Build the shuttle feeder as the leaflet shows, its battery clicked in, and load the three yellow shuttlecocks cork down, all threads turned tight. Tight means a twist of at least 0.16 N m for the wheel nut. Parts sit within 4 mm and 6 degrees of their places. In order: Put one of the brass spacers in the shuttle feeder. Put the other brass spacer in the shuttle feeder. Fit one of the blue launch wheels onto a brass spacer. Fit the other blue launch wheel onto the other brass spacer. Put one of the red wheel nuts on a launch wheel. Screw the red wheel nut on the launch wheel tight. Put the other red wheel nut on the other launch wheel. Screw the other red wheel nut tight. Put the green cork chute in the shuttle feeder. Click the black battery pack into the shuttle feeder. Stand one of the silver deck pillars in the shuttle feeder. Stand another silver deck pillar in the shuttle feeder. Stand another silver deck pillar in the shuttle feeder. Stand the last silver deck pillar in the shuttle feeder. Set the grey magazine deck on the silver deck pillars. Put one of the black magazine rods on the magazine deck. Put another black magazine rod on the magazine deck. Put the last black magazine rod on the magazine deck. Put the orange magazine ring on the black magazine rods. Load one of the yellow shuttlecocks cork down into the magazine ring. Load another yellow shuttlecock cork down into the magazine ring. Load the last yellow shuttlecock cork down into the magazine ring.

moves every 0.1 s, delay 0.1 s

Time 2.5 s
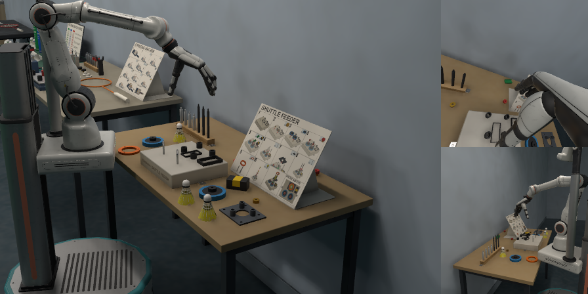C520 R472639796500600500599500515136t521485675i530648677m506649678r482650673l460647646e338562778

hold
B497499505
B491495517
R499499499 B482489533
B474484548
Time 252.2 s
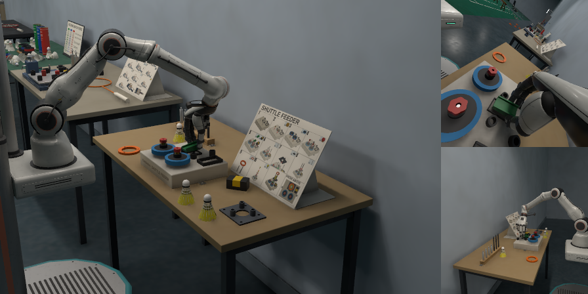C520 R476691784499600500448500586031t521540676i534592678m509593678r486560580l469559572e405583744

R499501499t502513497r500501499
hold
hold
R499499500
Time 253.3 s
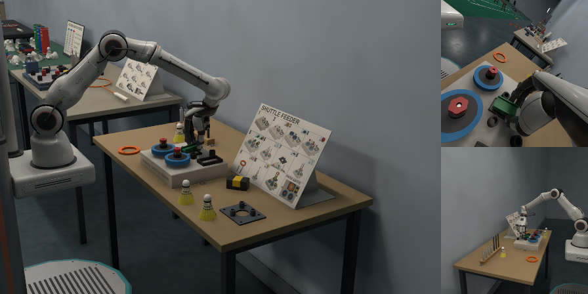C520 R476692784497600497448501585031t522540676i534593678m509593678r486561579l469559572e408586745

R500502502493499507500
R500502501493498506500
R500502501495499505500
R500502501497500503500
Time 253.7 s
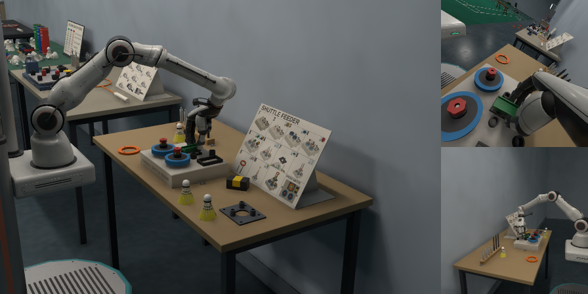C520 R476693784488598487446504584031t522540676i534593678m509593678r486561579l469559572e413592748

R500504500
R499504500
R499504500
R499502500
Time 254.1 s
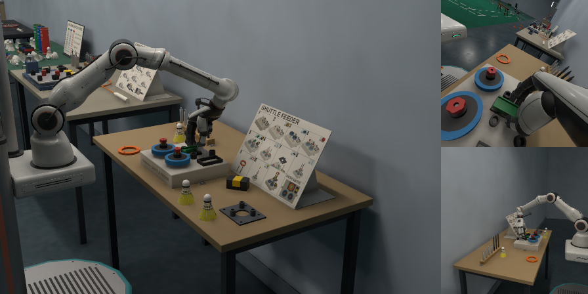C520 R476695784486598485446505584031t522540676i534593678m509593678r486561579l469559572e414594749

hold
hold
R501501500
R502501501
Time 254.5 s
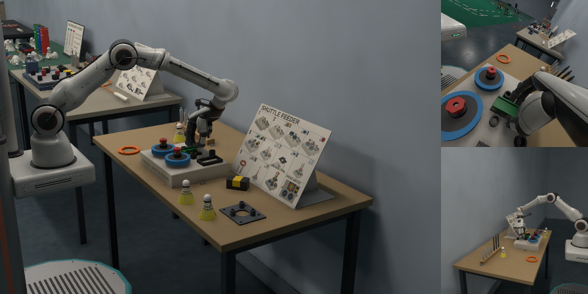C520 R476696784486598485446505584031t522540676i534592678m509593677r486561579l469559572e414594749

R503501502
R503501502
hold
hold
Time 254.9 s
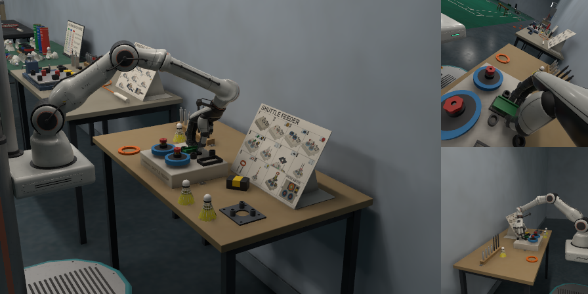C520 R477696785485598485446505584031t523540676i534593678m509592677r486561579l469559572e415595749

Rt498513497
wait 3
R500501499501500497500
R498501499503500495500
R497501498504500493500
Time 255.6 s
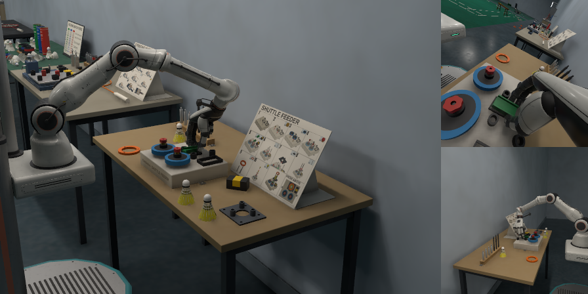C520 R477696785487598486446505584031t523540676i534593678m509592677r486561579l469559572e413593748

R497502498504500493500
R497503498503500494500
R498503498502499496500t497514497
R499503498501499498500
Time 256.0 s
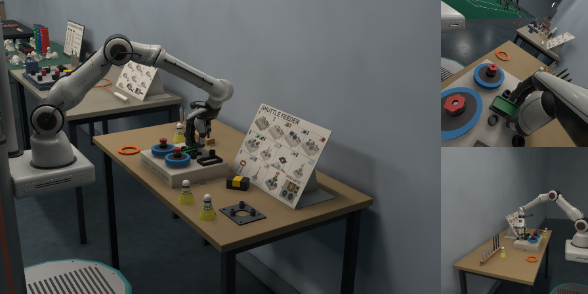C520 R476696784496600491447505584031t523540676i534592678m509592677r486561579l469559572e409588747

hold
hold
R500502499t498507498i499497499m500498499
R500501499t501500500i500499500m500499500
R500500499t500499500i500501500m500501500
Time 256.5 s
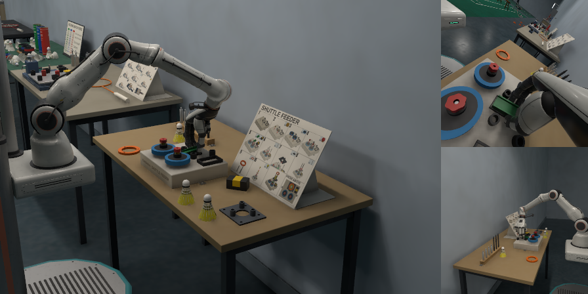C520 R476696784497600492446505584032t523539676i534593678m509592677r486561579l469559572e409587747

Rt500498500i500502500m500502500
R499500499t499498500i500502500m500503500
Rt499498500i500503500m500503500
Rt500498500i500502500
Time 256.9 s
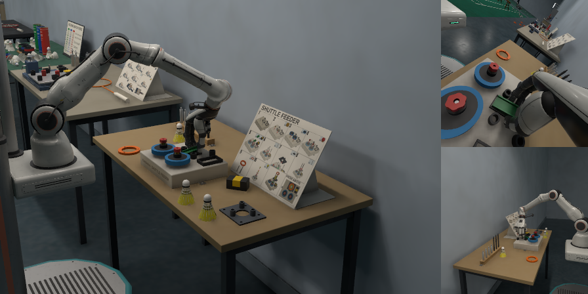C520 R477696784497600492446505584037t523537677i534595678m509595677r486561579l469559572e409587747

R499495500
R499489499t500498500i500503500m500501500
R501481497500502499500t499492500i500509500m500508501r500498506l501498505
R504476494500505499500t499492500i500509500m500509501r500498505l500498504
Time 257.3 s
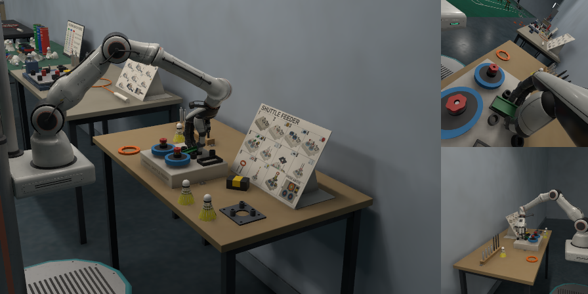C520 R477693784497600492446505584042t523535677i534598678m509597677r486561579l469559572e407586746

R510475486501509500500r500497510l501497508
R516479477501512499500m500503500r500500506
R523487469501515499500r500500505l500500504
R527494465501517499500r500500503l501500503
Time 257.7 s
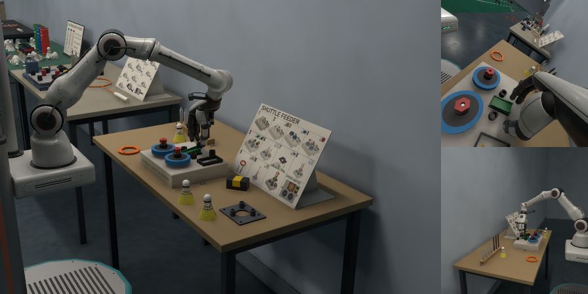C520 R482684777498600493460505591057t522527677i534606678m509606678r486558590l470556581e406584741

R529501461501518499500r500500503
R528503462501517498500r500499502l501500502
R528505461500517497500r500499502l500500502
R528506462500518497500l500500501
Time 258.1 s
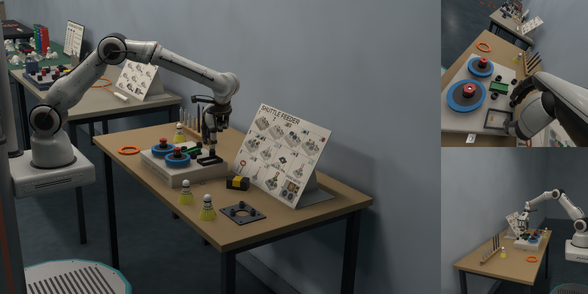C520 R495684761497600496485504599058t522527677i534606678m509606678r486558593l470556584e410587732

R528507462501518498500
R528509462501517498500
R528512463501517497500
R527515464501517497500
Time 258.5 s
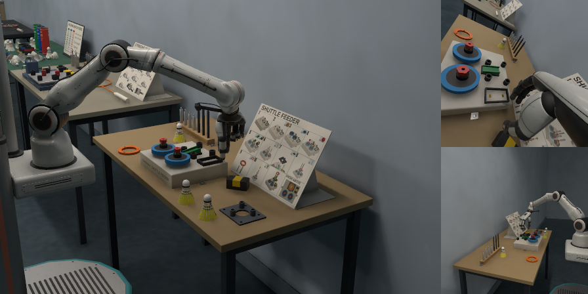C520 R506687746497600498509503600058t522527677i534606678m509606678r486557594l470556585e413591726

R522518469501515497500
R517520476500512497500
R511517484500508498500
R506512492500504498500
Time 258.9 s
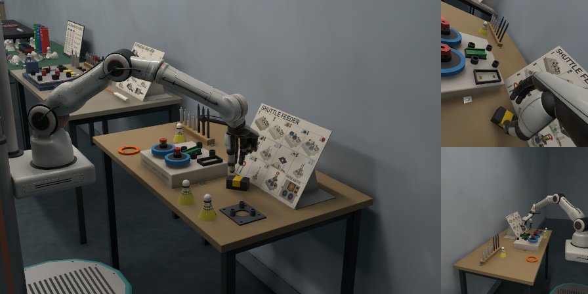C520 R517696732498600500532500595058t522527677i534606678m509606678r486557594l470556585e417599719

hold
R499501500
hold
hold
